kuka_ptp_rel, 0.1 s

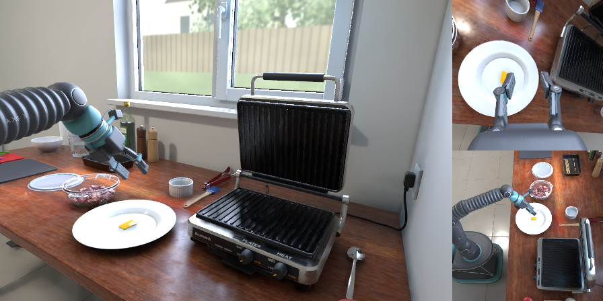R joints -18 4 78 -19 63 -3, 631 108 937, 62 -11 -77, 28 -89 36, 49. Torso joints 155. Camera 165 -421 1170, 85 47 -24, 49 -87 5

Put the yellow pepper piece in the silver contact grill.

PTP_REL {A1 -0.39, A2 -0.08, A3 1.64, A4 0.81, A5 -0.84, A6 4.24}
